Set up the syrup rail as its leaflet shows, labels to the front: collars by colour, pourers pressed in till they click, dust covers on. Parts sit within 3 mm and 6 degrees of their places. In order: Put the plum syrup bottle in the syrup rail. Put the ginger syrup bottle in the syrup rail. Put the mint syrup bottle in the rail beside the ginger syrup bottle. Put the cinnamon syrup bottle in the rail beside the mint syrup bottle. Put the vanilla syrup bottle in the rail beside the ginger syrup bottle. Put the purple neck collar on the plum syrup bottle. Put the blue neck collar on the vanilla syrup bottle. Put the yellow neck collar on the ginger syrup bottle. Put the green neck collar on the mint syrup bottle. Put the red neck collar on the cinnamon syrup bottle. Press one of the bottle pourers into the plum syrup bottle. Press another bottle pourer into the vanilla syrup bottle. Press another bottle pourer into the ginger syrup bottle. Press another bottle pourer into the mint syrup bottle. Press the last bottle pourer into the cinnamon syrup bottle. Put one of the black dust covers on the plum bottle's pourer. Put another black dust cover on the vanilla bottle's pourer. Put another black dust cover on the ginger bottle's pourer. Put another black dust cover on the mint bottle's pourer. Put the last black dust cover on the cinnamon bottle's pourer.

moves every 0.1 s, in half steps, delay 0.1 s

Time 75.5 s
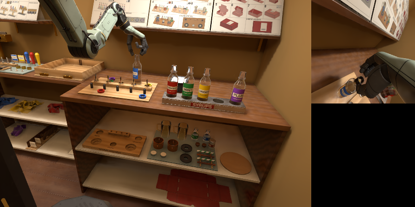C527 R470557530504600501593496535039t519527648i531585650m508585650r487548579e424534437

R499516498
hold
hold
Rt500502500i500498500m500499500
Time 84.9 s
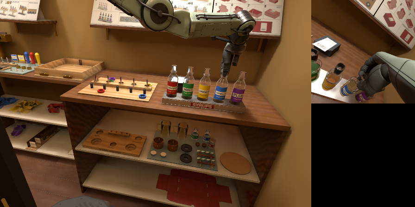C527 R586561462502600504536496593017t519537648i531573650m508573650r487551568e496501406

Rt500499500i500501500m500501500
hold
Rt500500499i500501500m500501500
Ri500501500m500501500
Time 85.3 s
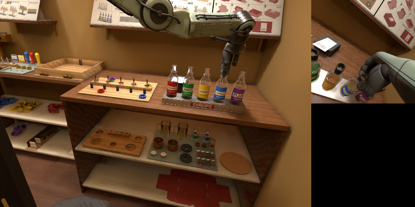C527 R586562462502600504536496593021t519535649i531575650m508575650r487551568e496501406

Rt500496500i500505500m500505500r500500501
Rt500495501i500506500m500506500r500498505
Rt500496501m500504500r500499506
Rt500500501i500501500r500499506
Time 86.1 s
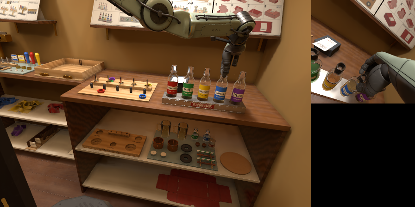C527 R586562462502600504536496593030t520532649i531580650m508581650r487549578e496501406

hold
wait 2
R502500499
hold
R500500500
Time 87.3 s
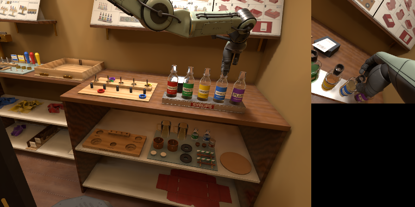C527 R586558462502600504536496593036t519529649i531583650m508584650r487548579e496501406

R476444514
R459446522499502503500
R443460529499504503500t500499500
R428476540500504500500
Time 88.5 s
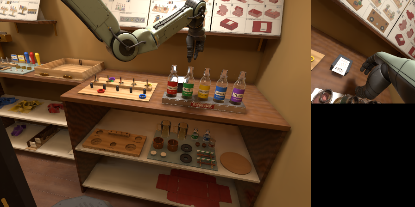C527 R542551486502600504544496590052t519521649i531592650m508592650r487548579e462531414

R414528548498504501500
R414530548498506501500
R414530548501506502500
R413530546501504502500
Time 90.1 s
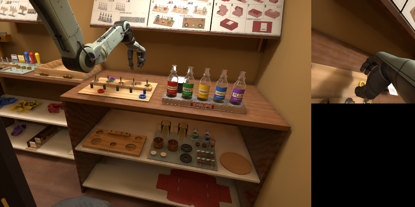C527 R467576527502600502558497581052t519521649i531592650m508592650r487548579e425542420

R413528546500504500500
R415528545502504499500
R416528547503504501500
R414530548501506502500
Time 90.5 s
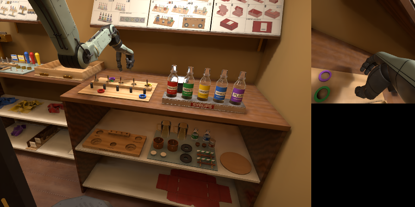C527 R445584538502600502561497579052t519521649i531592650m508592650r487548579e417540427

R417530544
R426530539500504500500
R440526533
R461520521
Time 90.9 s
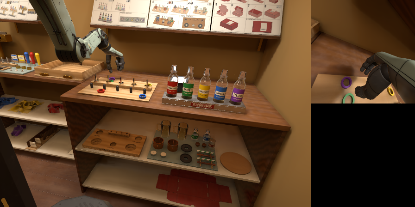C527 R428590548502600502564497577052t519521649i531592650m508592650r487548579e411535436

R482514508501502502500
hold
R500500500
hold
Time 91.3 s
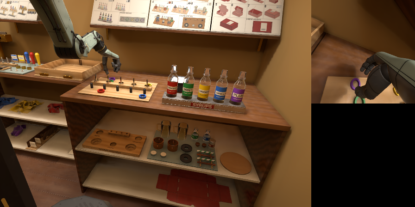C527 R424593550502600502565497576052t519521649i531592650m508592650r487548579e410535437

hold
hold
R502516499
R503530498
R503536498
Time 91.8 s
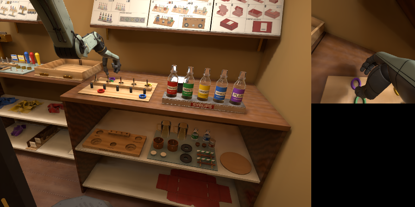C527 R424596550502600502565497576052t519521649i531592650m508592650r487548579e410535437

R502536499
R500534500
R500528500
R500516500
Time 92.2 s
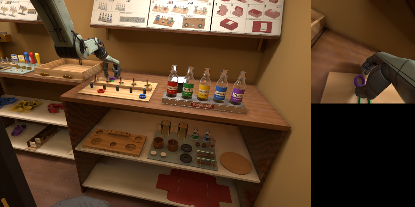C527 R424603550502600502565497576052t519521649i531592650m508592650r487548579e410534438

R500506500
hold
hold
Rt500504500i500496500m500496500
Rt500506500i500495500m500494500
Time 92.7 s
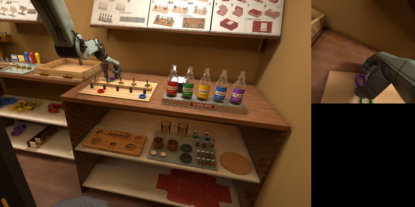C527 R424604550502600502565497576052t519521649i531592650m508592650r487548579e410534438

Ri500495500
Rt500505500i500495500m500494500
Rt500505500i500495500m500494500
Rt500505500i500494500m500494500
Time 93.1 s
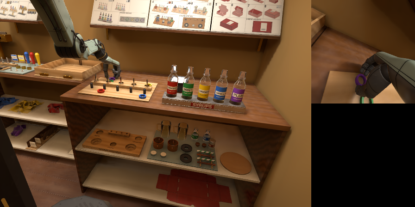C527 R424604550501600502565497576041t519524649i531585650m508584650r487548579e410534438

Rt500506500i500494500m500494500
Rt500501500i500494500m500499500
Ri500494500m500500499
Rt501508498i499498499m500496498
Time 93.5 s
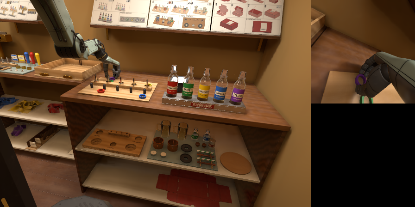C527 R424604550501600502565497576036t519525649i531579650m508581651r487548579e410534438

Rt501513498i499497499m500493498r500500497
Rt502518496i499495498m499492498r500500496
hold
Rt501516497r500500497
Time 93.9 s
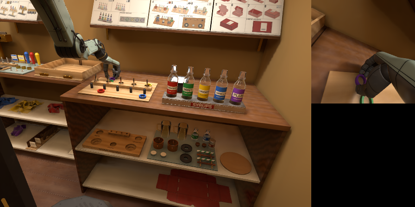C527 R424604550501600502565497576034t519527649i531579650m508580650r487548576e410534438

Rr500500497
Rr500500497
Rr500501497
R502494499r500501497
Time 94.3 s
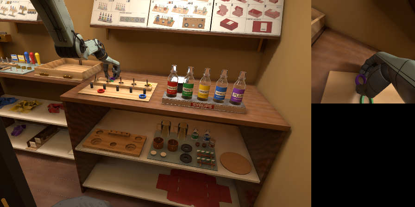C527 R424604550502600502565497576034t519527649i531579650m508580650r487549573e410534438

R502480499
R510462494t500511498i499496499m500494498r500501497
R529446483500502500500
R551442472500506500500i499495499r500501498
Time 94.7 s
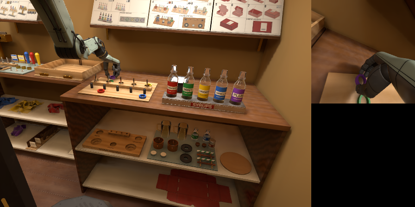C527 R426598549502600502565497576034t519527649i531579650m508580650r487550569e411536435

R569446467500506500500t500513498m500493498r499502499
R582456461499508498500t500514497i499494498
R587462458499508498500t501515497m500492497
R588468456498508501500t501515497
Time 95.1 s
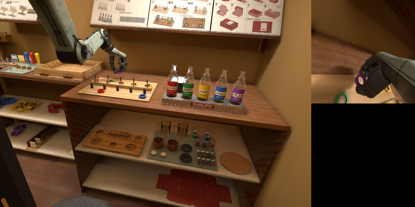C527 R442587541502600503569496572034t519527649i531579650m508581650r486552568e416539428

R589474455498510501500
R589476455499510498500
R590476456499508498500
R588478456500508500500
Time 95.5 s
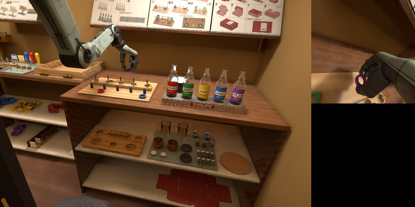C527 R459581532502600503573497568034t519527649i530579650m508580650r486552568e421541424

R590476456500510500500
R590476456499510498500
R588476456499510498500
R588476456499510498500
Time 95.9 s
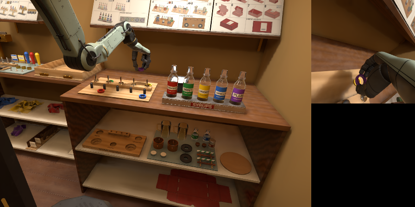C527 R482576521502600502578497562034t519527649i530579650m508580650r486552568e429542420

R590476456499508498500
R590476456500508500500
R588478456500510500500
R588478453499510498500
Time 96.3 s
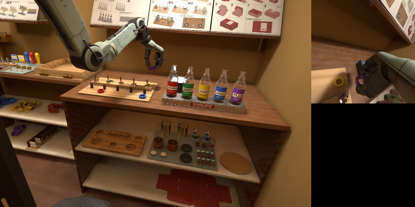C527 R502570511502600502582497556034t519527649i530579650m508580650r486552568e436540420

R588476456499508498500
R589476457500508500500
R588478456500510500500
R589476455499510498500
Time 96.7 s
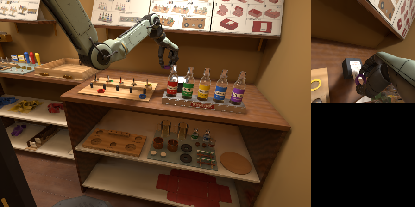C527 R522565501502600502586497551034t519527649i530579650m508580650r486552568e445537419

R589476455499510498500
R588474456500510500500
R588476456499508498500
R588476456499508498500
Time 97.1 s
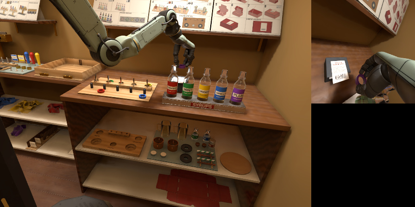C527 R541560491502600501590497544034t519527649i530579650m508580650r486552568e456533420

R589476455500510500500
R590476456502510499500
R588476456501508497500
R588476456499508498500
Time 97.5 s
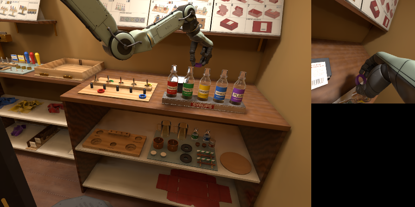C527 R562555481502600502592497538034t519527649i530579650m508580650r486552568e468525419

R588474456499510498500
R588476456501510497500
R589480455501508497500
R589482455499508498500
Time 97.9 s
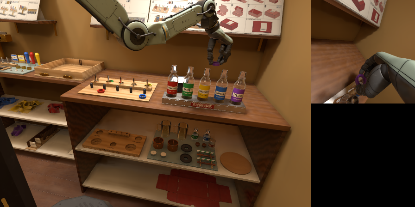C527 R581550471502600501595497532034t519527649i530579650m508580650r486552568e481514418

R589486455500510500500
R582498459502510499500
R572510465501508497500
R555518475
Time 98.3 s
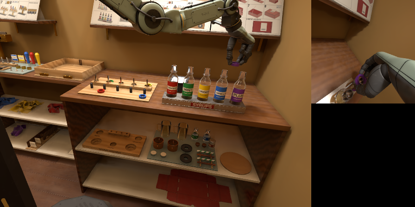C527 R601549461502600501597498525034t519527649i530579650m508580650r486552568e494499416

R531520486501504497500
R512520493
R502512499t500514497i500495499
R499504503t500511498i500496500m500494498
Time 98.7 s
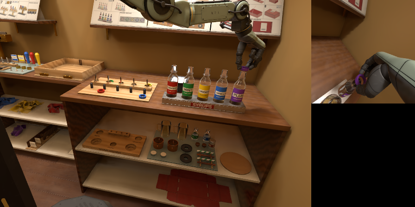C527 R607553458502600501597498523034t519527649i530579650m508580650r486552568e497494415

hold
Ri499496499
hold
hold
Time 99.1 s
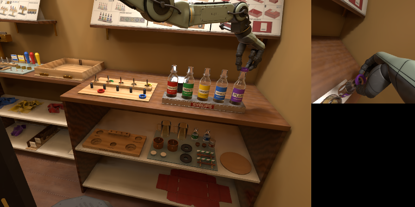C527 R607553458503600501597497523034t519527649i531579650m508581650r486552568e497495415

R498502501
R498504501
R501508502
R501510502
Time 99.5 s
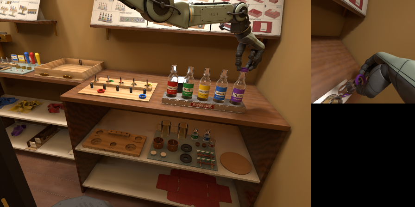C527 R607553458503600501597497523034t519527649i531579650m508581650r486552568e497494415

R500510500
R500510500
R500510500
R500510500
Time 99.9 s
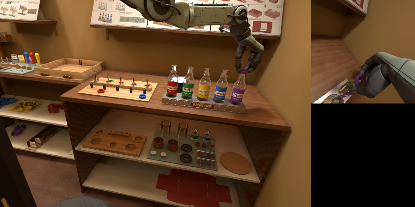C527 R607556459503600501597497523034t519527649i531579650m508581650r486552568e497494415

R500508500
R500508500
R500510500
R500510500
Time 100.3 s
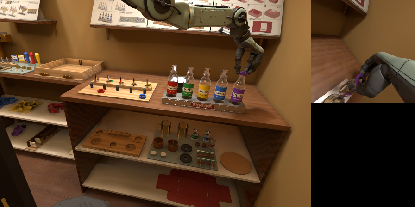C527 R607558459503600501597497523034t519527649i531579650m508581650r486552568e497493416

R501508502
R499510503
R498510501
R500510500
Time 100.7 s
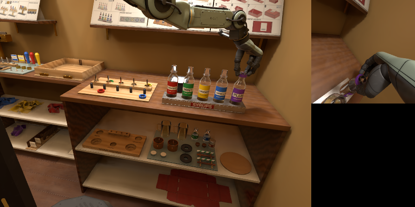C527 R607560459503600501597497523034t518527649i531579650m508581650r486552568e498493416

R500508500
hold
hold
Rt501507499i500497499m500495498
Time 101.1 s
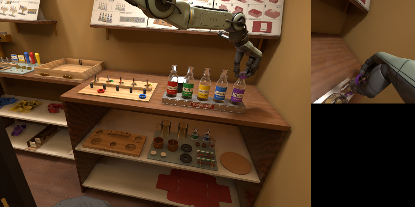C527 R607562459503600501597497523034t518527649i531579650m508581650r486552568e498492416

Rt500502500i500499500m500499500
Rt500499500i500501500m500501500
hold
Rt500499500i500501500m500501500
R500502500i500501500m500501500
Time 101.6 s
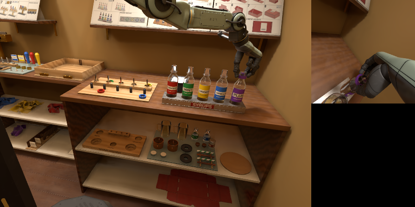C527 R607562459503600501597497523038t518525649i531581650m508582650r486552568e498492416

Rt500496500i500504500m500504500
Ri500507500m500506500r500498504
Rt501498500r501497508
Rt501501500r501497508
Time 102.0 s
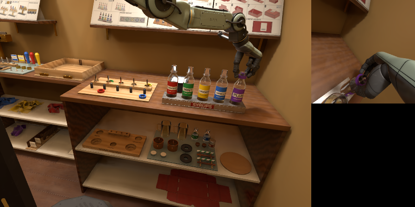C527 R607562459503600501597497523046t518522649i531586650m508587650r486551570e498492416

Rt501502500r500499506
Rr500499504
Rr500500503
hold
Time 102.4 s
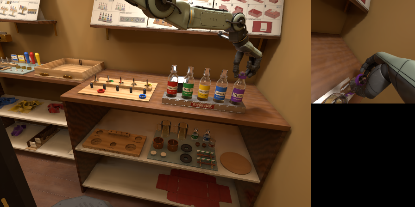C527 R607562459503600501597497523046t519523649i531588650m508589650r486548578e498492416

Rr500500501
R500496500t500499500i500502500m500501500
R500482500t500497500i500504500m500503500
R496470500
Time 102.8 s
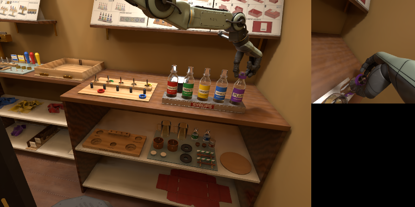C527 R607561459503600501597497523047t519523649i531589650m508589650r487548579e498492416

R489462502
R480460505500498500500
R463470508
R451482508498498501500
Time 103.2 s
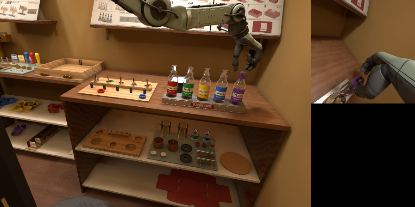C527 R604553460503600501597496524052t519521649i531592650m508592650r487548579e495498415

R447486508498496501500
R437486511
R423490515501496502500
R413492514499496503500
